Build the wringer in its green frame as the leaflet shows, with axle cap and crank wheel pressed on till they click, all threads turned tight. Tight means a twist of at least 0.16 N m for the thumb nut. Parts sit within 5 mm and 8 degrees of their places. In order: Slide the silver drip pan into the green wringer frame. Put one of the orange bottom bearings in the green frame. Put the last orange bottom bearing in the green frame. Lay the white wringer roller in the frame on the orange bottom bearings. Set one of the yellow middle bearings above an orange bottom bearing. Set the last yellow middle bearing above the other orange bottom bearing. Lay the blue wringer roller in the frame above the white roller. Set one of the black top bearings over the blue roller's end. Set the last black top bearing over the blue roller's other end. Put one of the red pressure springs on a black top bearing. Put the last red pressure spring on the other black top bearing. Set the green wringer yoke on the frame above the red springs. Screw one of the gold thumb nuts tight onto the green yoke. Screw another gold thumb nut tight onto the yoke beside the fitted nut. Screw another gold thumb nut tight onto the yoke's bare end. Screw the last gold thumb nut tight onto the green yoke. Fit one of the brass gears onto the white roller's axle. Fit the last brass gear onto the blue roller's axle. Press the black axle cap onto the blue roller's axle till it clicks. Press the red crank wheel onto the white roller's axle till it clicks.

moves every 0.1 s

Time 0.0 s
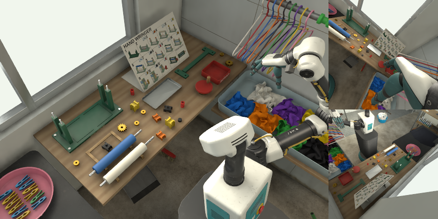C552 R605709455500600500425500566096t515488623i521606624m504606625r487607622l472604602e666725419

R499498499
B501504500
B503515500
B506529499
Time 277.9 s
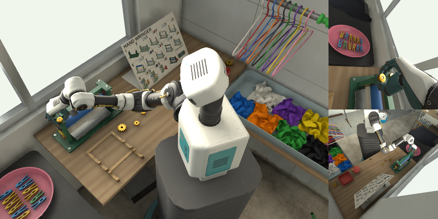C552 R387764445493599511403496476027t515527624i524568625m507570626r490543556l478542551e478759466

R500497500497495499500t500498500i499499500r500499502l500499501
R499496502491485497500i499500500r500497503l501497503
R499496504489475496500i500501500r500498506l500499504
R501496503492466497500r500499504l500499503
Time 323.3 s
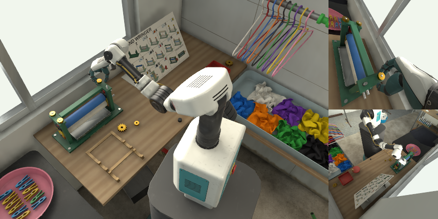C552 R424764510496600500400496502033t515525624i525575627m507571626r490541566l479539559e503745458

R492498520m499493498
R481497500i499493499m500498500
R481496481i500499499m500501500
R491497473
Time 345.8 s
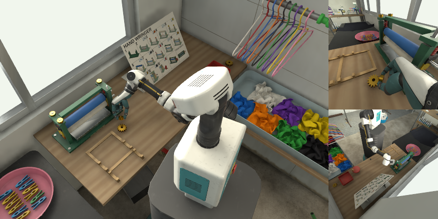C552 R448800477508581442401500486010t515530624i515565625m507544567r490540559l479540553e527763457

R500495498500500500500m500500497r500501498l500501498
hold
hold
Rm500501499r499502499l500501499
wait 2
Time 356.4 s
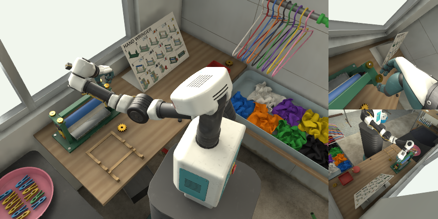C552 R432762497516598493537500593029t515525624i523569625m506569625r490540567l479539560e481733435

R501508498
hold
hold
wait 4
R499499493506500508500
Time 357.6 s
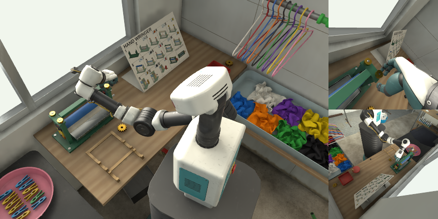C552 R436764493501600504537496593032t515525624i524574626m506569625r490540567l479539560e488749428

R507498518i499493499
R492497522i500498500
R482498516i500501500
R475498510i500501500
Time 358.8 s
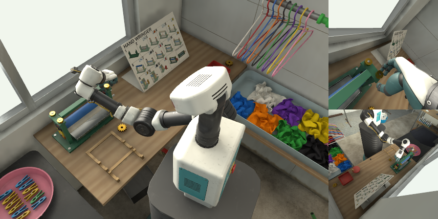C552 R436764494501600504537496593032t516525624i525574626m506569626r490540567l479539560e488749428

R508498517i499493499m500499499
R492497522i500499500m500501500
R481499517
R475498510
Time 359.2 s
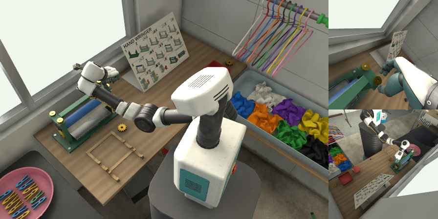C552 R435764500502600503537496593034t509520624i524568625m506569625r490540567l479539560e487744433

R475498507t507505500
R480499495t507509500
R488499481
R503498477
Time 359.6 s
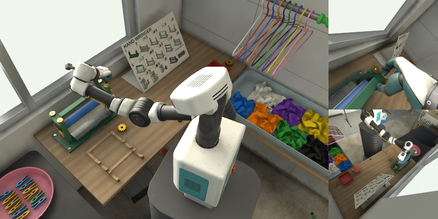C552 R426764499502600503537496593029t515525624i524569625m506569625r490540567l479539560e482737433

R519498482
R531499484t499499500
R533499486m499492498
R523499500m499494499
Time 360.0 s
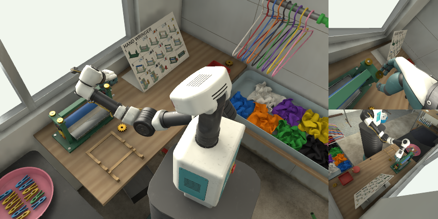C552 R436764494501600504537496593032t516525625i525574626m506570625r490540567l479539560e488749428

R508498517i499493499m500499500
R492498522i500498500
R481499516
R475498510i500501500
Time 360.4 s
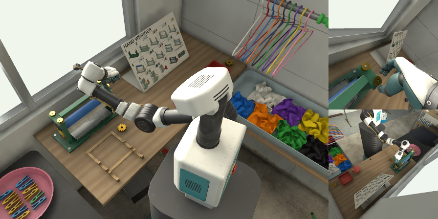C552 R435764500502600503537496593033t508521624i524568625m506568625r490540567l479539560e487744433

R474498507t508505500
R480499495t508509499
R489499481
R503498477t504502500
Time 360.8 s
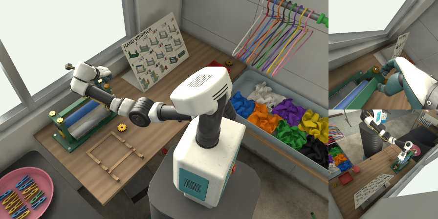C552 R426764499502600503537496593028t514526624i524569625m506569625r490540567l479539560e483737433

R518498481
R531499484t499499500
R534499486t499499500m498493498
R523499500m499494498
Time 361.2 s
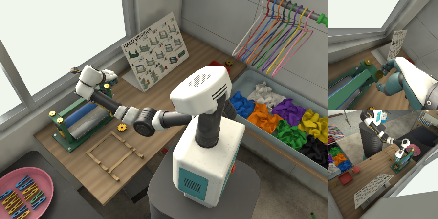C552 R436764494501600504537496593031t516525624i525574626m506570625r490540567l479539560e488749428

R507498517i499494499m500499500
R492498522i500499500
R481499516
R475498510
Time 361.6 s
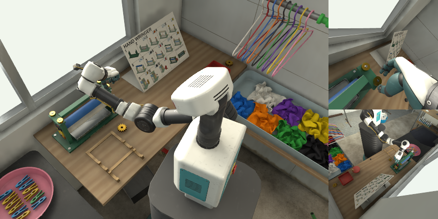C552 R435764500502600503537496593034t508520624i524569625m506569625r490540567l479539560e487744433

R474498507t508505500
R480499495t508509500
R489499480t502504500
R503498477t504502500
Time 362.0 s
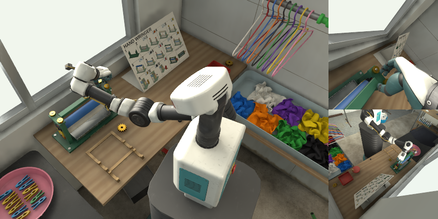C552 R426764499502600503537496593028t514526624i524569625m506569625r490540567l479539560e483737433

R519498481
R531499484t500499500
R533499486t499499500m498492498
R523499501i498495499m499494498
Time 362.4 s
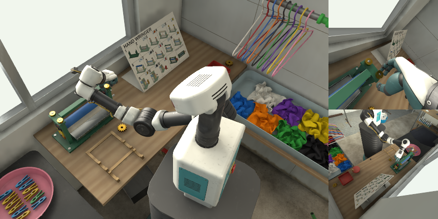C552 R436764494501600504537496593031t516525624i525574626m506569625r490540567l479539560e488749428

R508498517i498493499m500499500
R492498521i499498500
R481498515
R475498510i500501500
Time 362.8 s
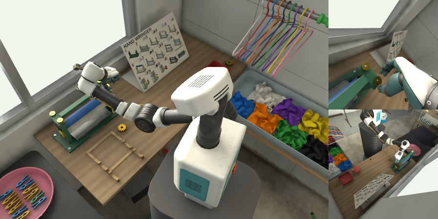C552 R435764500502600503537496593032t508521624i523568625m506568625r490540567l479539560e487745433

R474498507t508504500
R480499495t508509500
R489499481t503504500
R504498477t504502500
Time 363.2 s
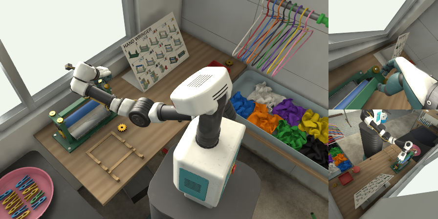C552 R426764499502600503537496593028t514526624i523569625m506568625r490540567l479539560e483737433

R519498482
R530499484t500499500
R533499486t499499500m499493498
R523498500m499494498
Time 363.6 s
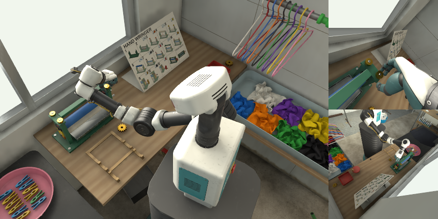C552 R435764494501600504537496593031t516526624i524574626m506569626r490540567l479539560e488749428

R508498517i499493499m500499499
R492498521i500498500
R482499516m500501501
R476498510i500501500
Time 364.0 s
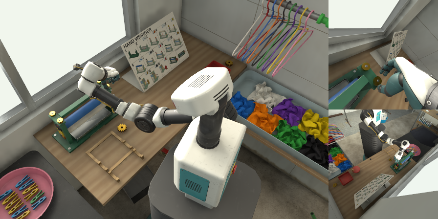C552 R435764500502600503537496593033t508520624i523568625m506568625r490540567l479539560e487745433

R475498507t507505500
R480499495t508509499
R488499481t503504499
R503498477t504502500
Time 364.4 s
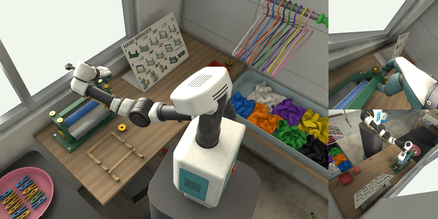C552 R426764499502600503537496593028t514526624i523569625m506569626r490540567l479539560e483737433

R519498481
R531499484t499499500m500498499
R533499485t499499500m499492497
R523499493
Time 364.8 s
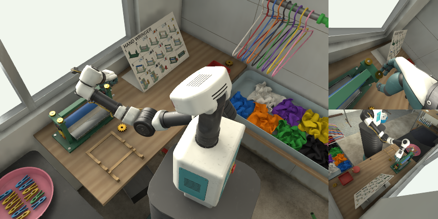C552 R436764494501600504537496593031t516525624i524574626m506569625r490540567l479539560e488749428

R510498504i499494499m500499500
R503498507i500498500m500501501
hold
Ri500501500
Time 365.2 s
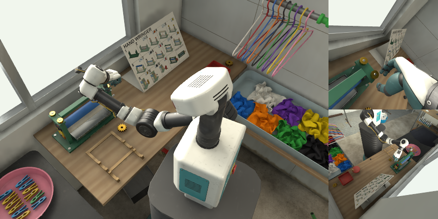C552 R438764495501600504537496593028t516525624i523568625m506569625r490540567l479539560e489750429

R501498499
hold
hold
hold
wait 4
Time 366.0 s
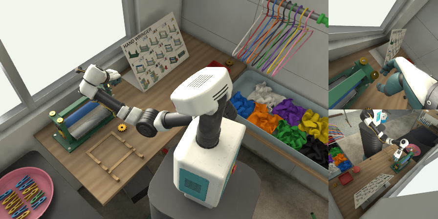C552 R438764495502600504537496593029t516525624i523569625m506569625r490540567l479539560e489750429

R500498505
R497498512
R489497514
R481498511
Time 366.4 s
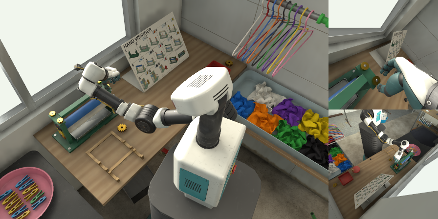C552 R436764500502600503537496593032t510522624i523569625m506569625r490540567l479539560e488747433

R475498509
R474498507t508505500
R479498495t509509500
R488499481t503504500
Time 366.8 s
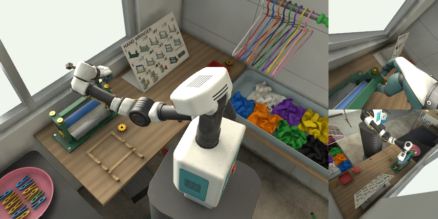C552 R427764500502600503537496593029t513525624i523569625m506569625r490540567l479539560e483737434

R503498477
R519498482
R531499484t499499500
R533499486m499492498
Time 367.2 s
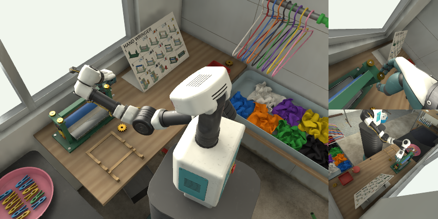C552 R434764494501600504537496593033t516525624i525575626m506571626r490540567l479539560e486746429

R523499500i499495500
R508497517i499494499m500499499
R492498522i500498500m500501500
R481499516
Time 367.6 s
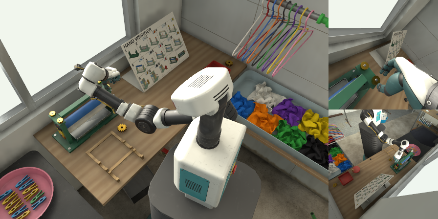C552 R436764500502600503537496593031t510523624i523568625m506569625r490540567l479539560e488747432

R475499510i500501500
R474498507t508505500
R480498495t508509499
R488499481
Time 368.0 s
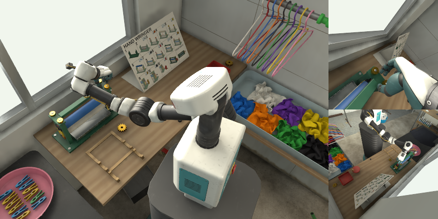C552 R427764500502600503537496593029t513525624i523569625m506569625r490540567l479539560e483737434

R503498477t504502500
R519498481
R531499484t499499500
R533499486t499499500m498492498
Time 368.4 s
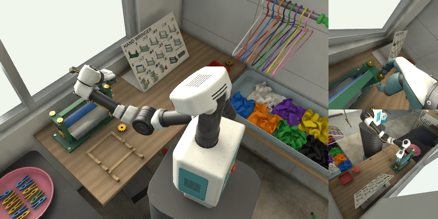C552 R434764494501600504537496593033t516525624i525575626m507571626r490540567l479539560e486746429

R524499500i499495499m499493498
R508498517i499494499m500498500
R492498522i500498500m500501500
R482499515
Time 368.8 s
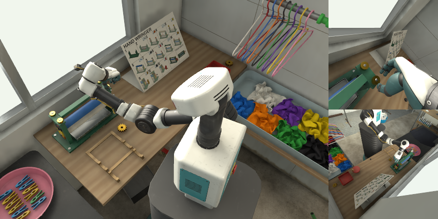C552 R436764500502600503537496593030t510523624i523568625m506568625r490540567l479539560e488747432

R484498501i500501500m500501500
R490498492501498501500
R495499491499488502500t510506500
R498500493497474503500t505505500
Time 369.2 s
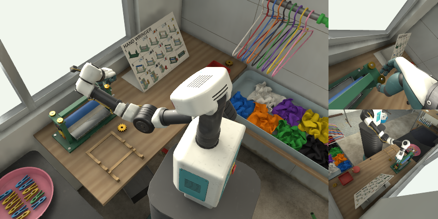C552 R431764498500600502526498596029t516525624i523569625m506569625r490540567l479539560e487745432

R501499496498461503500t501501500
R502499497499451501500t498499500
R502498497500447500500t498499500
R502498498500448500500
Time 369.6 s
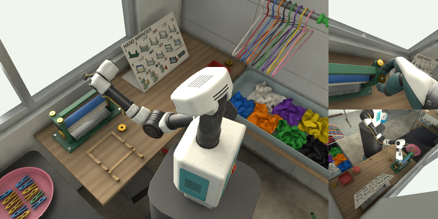C552 R432764497498600499459500591029t515525624i523569625m506569625r490540567l479539560e496756432

R501498498500455500500
R501499499500465500500
R501500498500480501500
R501501498500492501500
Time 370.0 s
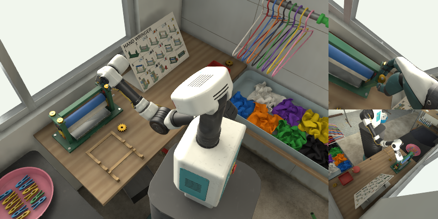C552 R432765497498600499426499567029t515525624i523569625m506569625r490540567l479539560e503759439

hold
hold
hold
hold
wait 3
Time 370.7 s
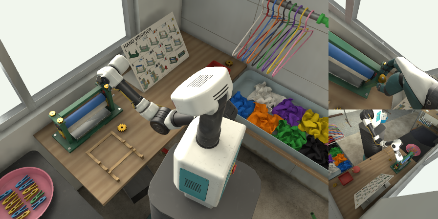C552 R432765497498600499425499566029t515525624i523569625m506569625r490540567l479539560e504760440

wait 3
Rt500504500i500491500m500496500
hold
Rt500504500i500496500m500496500
Rt500504500i500501500m500501500
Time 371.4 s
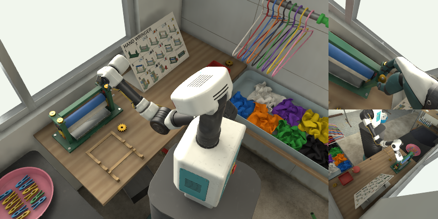C552 R432765497498600499425499566022t515528624i524564626m506566625r490540567l479539560e504760440

Rt500507498i499495499m500497499r500500499l500500499
Rt502522492i498487496m500489496r500500497l500500497
R500499499t503533485i497481492m499482492l501500497
Ri497482493r500500497
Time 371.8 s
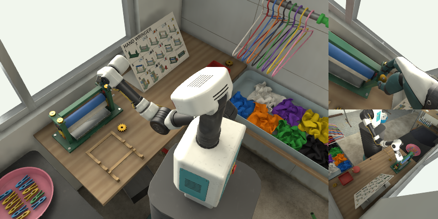C552 R432765497498600499425499566017t515531624i523561625m506565625r490540564l479539557e504760440

R501498499t504535484i497481493m499482492r500500497l501501497
Rt505537482i497481492m500480491r500500497
R501498499500507500500r500500497l500500498
R501498499500520499500i497481492r500500497l500500498
